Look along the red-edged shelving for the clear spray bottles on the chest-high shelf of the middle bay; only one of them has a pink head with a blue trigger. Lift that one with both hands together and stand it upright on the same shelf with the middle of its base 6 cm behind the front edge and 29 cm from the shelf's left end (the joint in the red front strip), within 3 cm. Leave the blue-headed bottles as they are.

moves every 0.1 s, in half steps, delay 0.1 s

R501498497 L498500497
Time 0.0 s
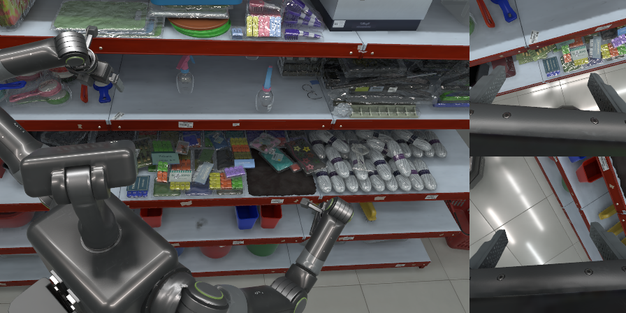C547 R584767421485594530536477591110e552744350 L412669480505585552596509475110e341639429

R501502497 L499504496
R501514497e499512503 L498514494e503508498
R498530497e499530503 L497528495e504524495
R498542497e499540503 L498540497e502538499
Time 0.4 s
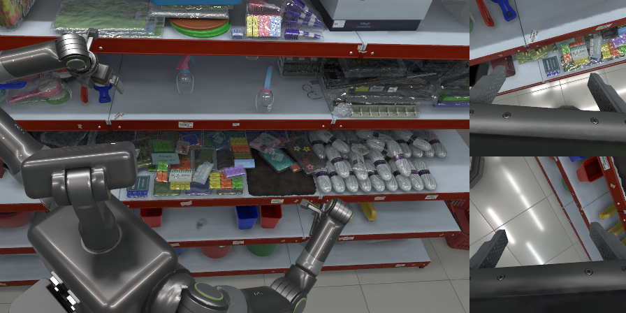C547 R584770421486594530536477591110e552745350 L412672480505585552596509475110e341640430

R501548497e498542501 L498550497e501550512
R501548497e498542501 L498548497e501550512
R499542498e499540503 L498542497e501540502
R498536497e501538504 L497538495e504532495
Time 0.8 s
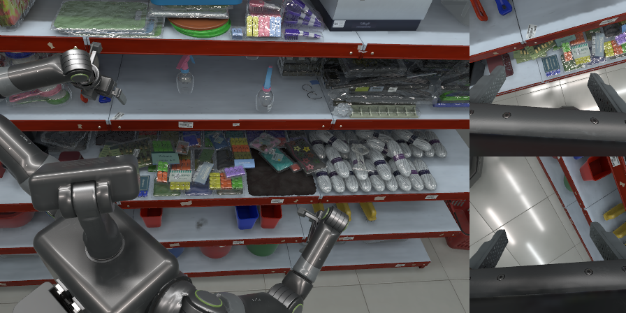C547 R584781421485594530536477591110e552755349 L413683481505585552596509475110e341652432

R499538496e499538503 L498538494e502534496
R499538496e501536502 L498538494e503532498
R501536497e502534503 L497534495e504530495
R501536497e502536503 L498536497e504532495
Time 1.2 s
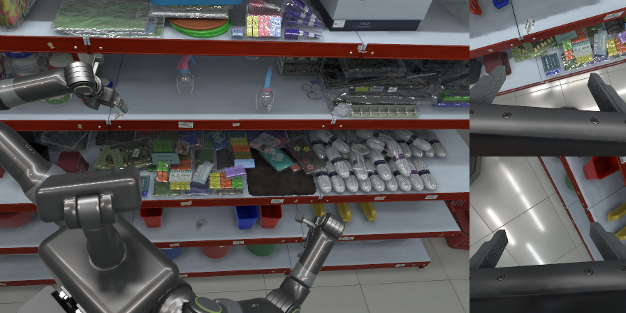C547 R584789421485594530536477591110e552763349 L413691480505585552596509475110e341660432

R501536497e502536503 L498536497e504532495
R501532497e502536503 L498532497e505524489
R501520497e503530505 L497522495e507510478
R499506496
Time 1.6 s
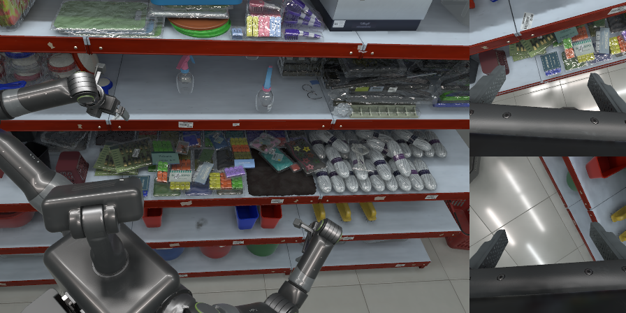C547 R584797421485594530536477591110e552772350 L412699481505585552596509475110e341668431

hold
hold
hold
hold
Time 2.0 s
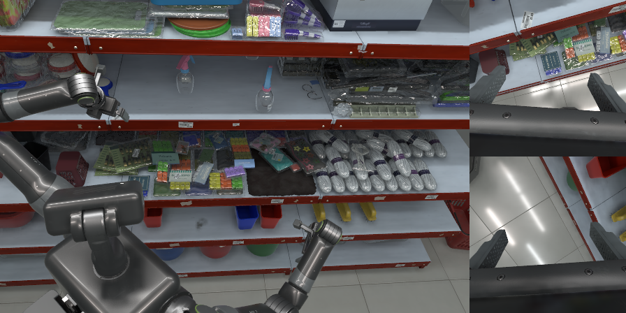C547 R584797421485594530536477591110e553774350 L412699480505585552596509475110e341669429

R497500502502500503476 L504502499500494493484
R493498507503502505500 L509504499500488486500
R491494511505502507500 L510506500499482481500
R487492513506502508500 L513506501497476475500
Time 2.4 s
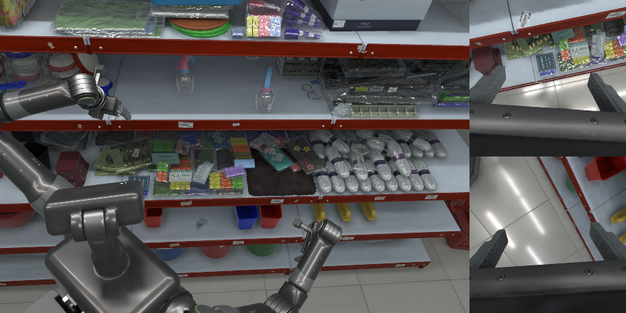C547 R583797422483593531537476590108e552774350 L414700481508585552598502481110e341670430

R486490512507504510500 L514506503496474473500
R486490512507504510500 L514506503496476473500
R488490511507504510500 L514506500495476475500
R486490515505502511500 L514506500495474475500
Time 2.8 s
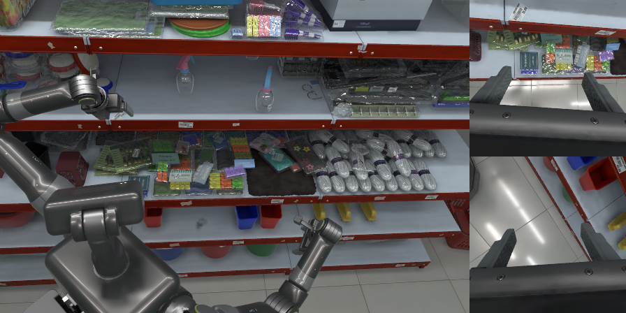C547 R580795426478590536541475588086e553773351 L418702482515584552598482501094e341673434

R487488513505502511500 L513504501492474474500
R486488512504504509500 L514504503492476474500
R485488513504504509500 L512504504492476474500
R486488515507504510500 L511504502492476474500
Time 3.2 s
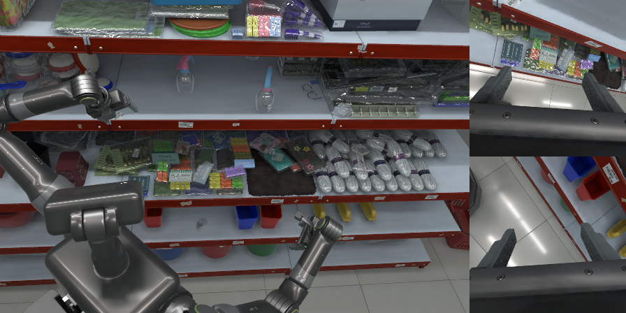C547 R577793429472587540545476586086e553772352 L421703483521584550591464521094e341675436

R486486515505504511500 L512504504490474475500
R486486515504504509500 L512504504491474477500
R487484513504504509500 L511504502491476477500
R486486515505504511500 L511504502490476475500
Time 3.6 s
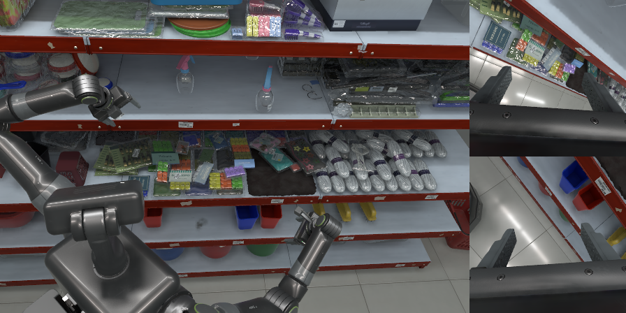C547 R574790433466583544549476584086e552771354 L424704485527583549576450541094e341677438

R484486518505504511500 L509504506488474475500
R484484518504506509500 L509504506487474477500
R484482518504506509500 L509504503487476477500
R484482516504504509500 L510502500489476476500
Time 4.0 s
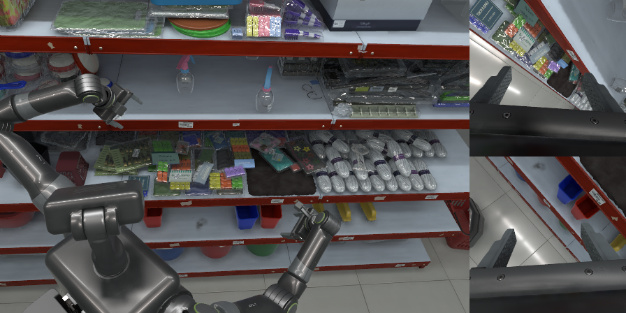C547 R571787438462579548554478581086e552770356 L427705487533582547556443560094e341680441

R484482518502504511500 L509504506487476477500
R483482521502506511500 L506506508485476479500
R483482521502506511500 L506504505485474479500
R481480522504506509500 L506504505484474477500e503528522
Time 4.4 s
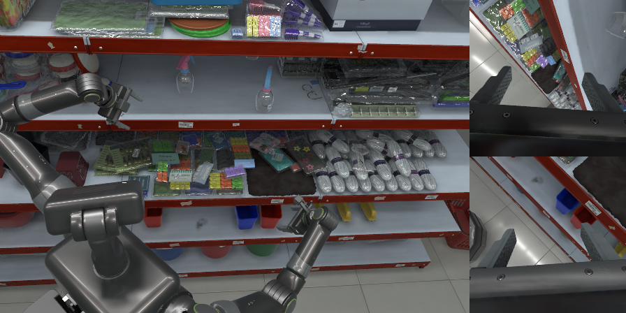C547 R567783443458575551559481578086e551769359 L430706489539581545533443575094e342684444

R480478521504506509500 L507504503485476479500e511574555
R481482522501506509500 L507506507485476479500
R483482524500506507500 L505506511484474480500
R482480520503506508500 L503506505484474480500
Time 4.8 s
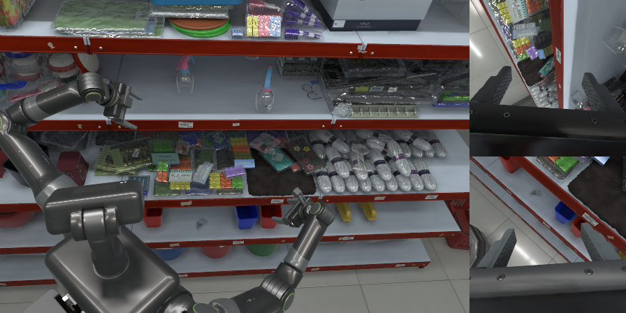C547 R563779449455571554564484575086e550768362 L432707492543579543508449586094e343692450

R482480520503504508500 L504504502484476480500
R484480518502504506500 L502504503482476481500e503512508
R483480521502506506500 L503506508482476481500
R483482524502506506500 L502508511482474481500
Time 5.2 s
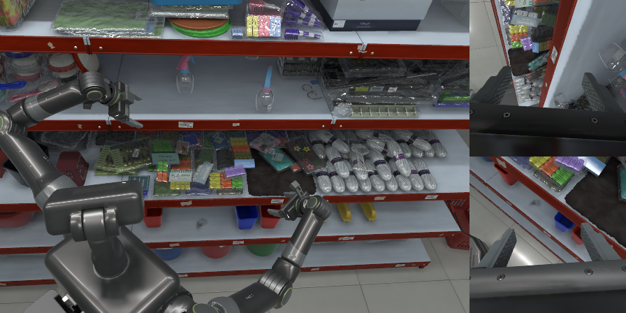C547 R559775454453568556568486572086e548766366 L434708494547578541484462591094e343693451

R481482522502506506500 L501508509480474482500
R482480520502506506500 L502506506480476482500
R482480520503504505500 L502506503480476482500
R483478521503504505500 L501508504482474484500
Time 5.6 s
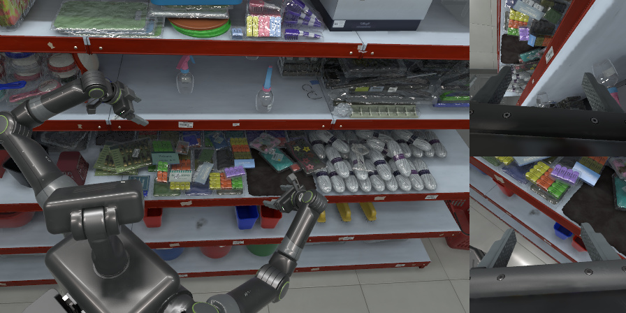C547 R555771460453565559571489569086e546765369 L435710497550578538462480590094e344696453

R485478520502506506500 L502508506482474484500
R483480521502506506500 L500508507480476482500
R483482521503506505500 L498508508479476483500
R482478520503506505500 L499506506480474485500
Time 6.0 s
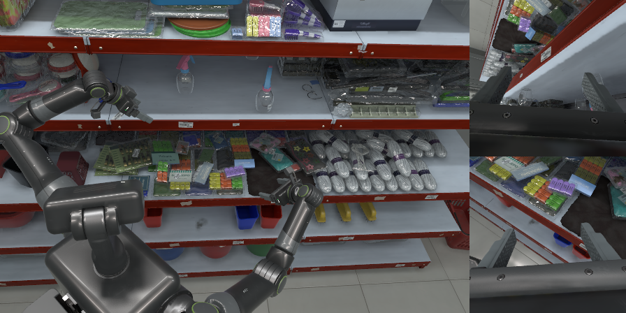C547 R552767466453562562574491566086e544763373 L436712500553577536444500583094e344698453

R482478520503506505500 L500508507480474485500
R483478521503504505500 L500508507479476483500
R485478520503504505500 L499508506479476483500
R484478518502506503500 L499508506478476486500
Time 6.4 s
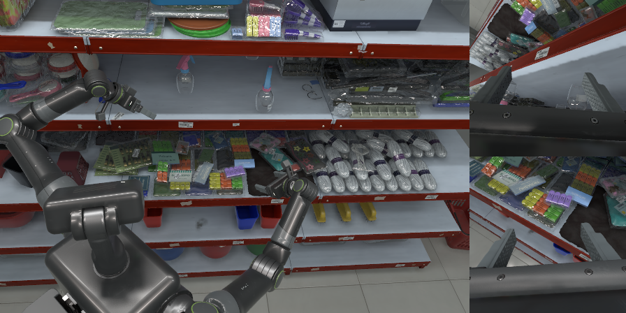C547 R548763471453559565577492563086e542761376 L437714503556576534430521569094e345701455

R484478518502506503500 L499508506478476486500
R483478521505506504500 L500508507478474486500
R483478521505506504500 L500508507478474486500
R485478520503506505500 L500508507478476486500
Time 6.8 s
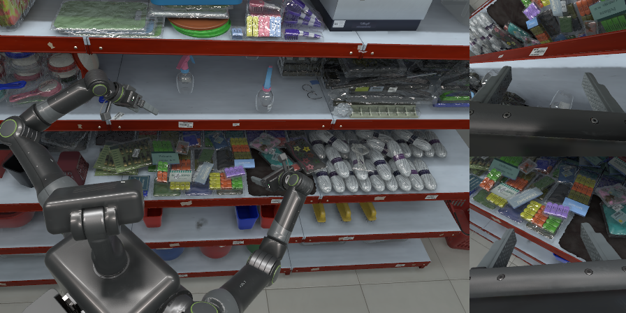C547 R544758476454556569580493559086e540760379 L437716505557576532422539549094e346705457

R484476518503506505500 L499508506478476486500
R484476518505504504500 L499506506477476484500
R484478518505504504500 L500506507477476484500
R484478518503506505500 L501506509477476487500
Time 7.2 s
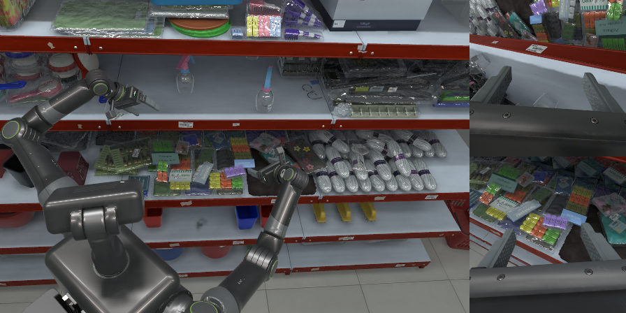C547 R541754481455553572583494556086e538758382 L437718508560574529420555525094e347708458

R484478518503506505500 L501506509477476487500
R485476520505506504500 L503506508477476484500
R484476518504506502500 L503506508477476484500
R482476517504506502500 L503506508477476487500
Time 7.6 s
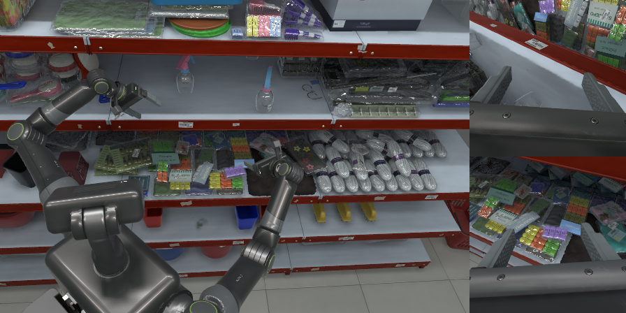C547 R537749487457549575585495552086e535756385 L438720511563573527425566499094e348712460

R482476517505506504500 L503504508477478487500
R484478518503506505500 L506504508475478485500
R484478518505506504500 L507504510475478485500
R484478516504504502500 L507502507478480486500
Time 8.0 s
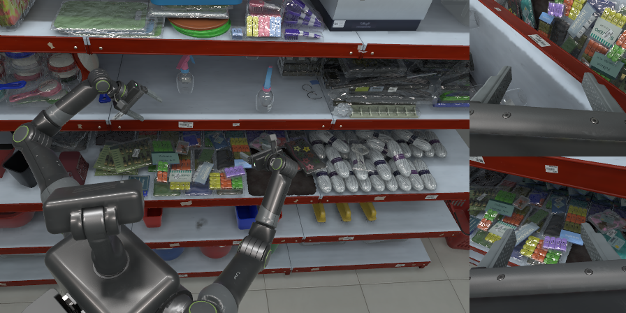C547 R534744492459546579588496548086e533754387 L440721514566571524434571473094e351716462

R491486508503502501500 L504500502487486492500
R497492499
L499498496500500500500
hold
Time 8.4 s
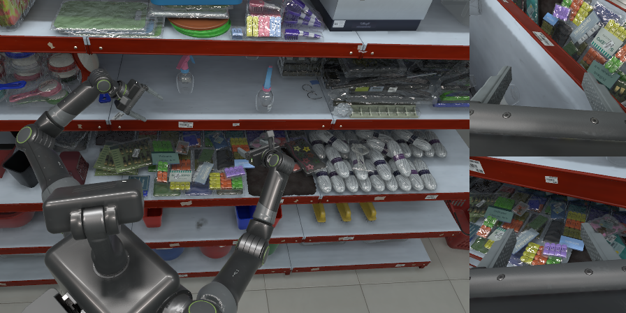C547 R532742494460545580588496547086e531752389 L440722515568570524440571462094e352719463

hold
hold
R498498494 L497498492
hold
L497496492
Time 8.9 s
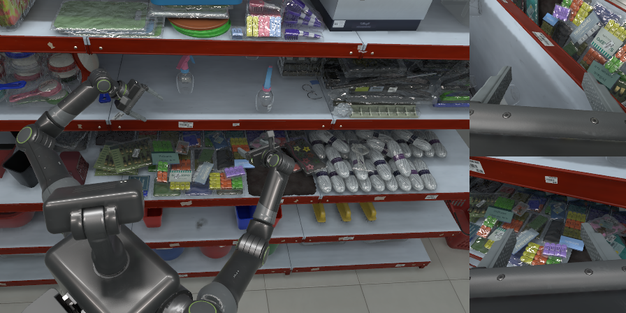C547 R532742494460545580588496547086e531752389 L440722515568570524440571462094e352719463

hold
R499498496
hold
R497492499501502502500 L502498499495496496500
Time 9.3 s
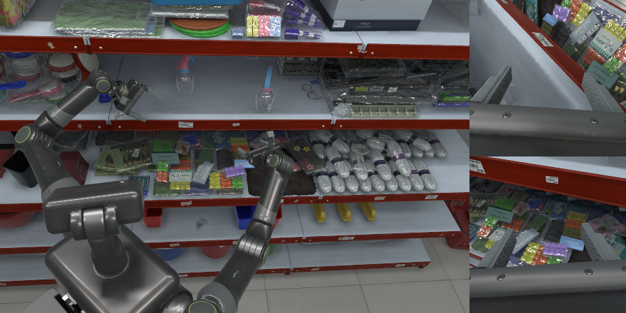C547 R532742494460545580588496547086e531753389 L440721515568570524440571462094e352718463

R488484508502504503500 L506500505486486490500
R484476516503504505500 L510500510478480486500
R481476518505506504500 L511500512474478484500
R482478517504506502500 L510500515474478484500
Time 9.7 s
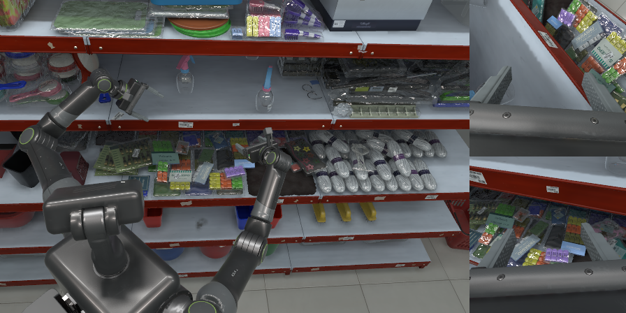C547 R529739497461542582590498544086e530751390 L442722517571567523451569447094e353721464

R482476517504506502500 L511498517477480484500
R482474517505506504500 L512496518476480483500
R484478516505506504500 L511496519474478484500
R484476516507506503500 L511494524474478484500
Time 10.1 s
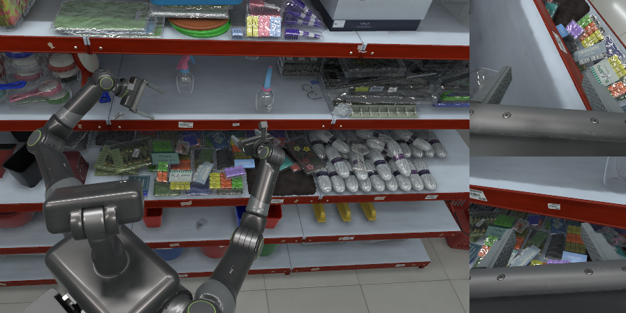C547 R526734501464539585592498540086e527749393 L445722522575562521469562428094e357725466

R481476515507506503500 L511492527476480483500
R480476516505506504500 L510490529476480483500
R481476515504506502500 L511490534476480483500
R481476515506506501500 L510488539476480483500
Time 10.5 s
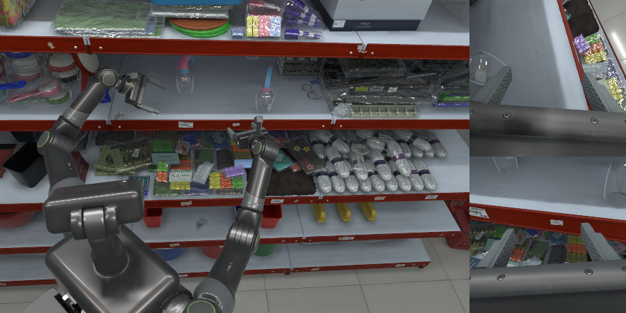C547 R522729506467534588593499536086e523746395 L447720529580557522489549413094e363729469

R481474515507506503500 L509488545478480481500
R483476514507506503500 L508488548478480481500
R483476514507506503500 L507488553478478481500
R481474515508506504500 L506488559476478480500
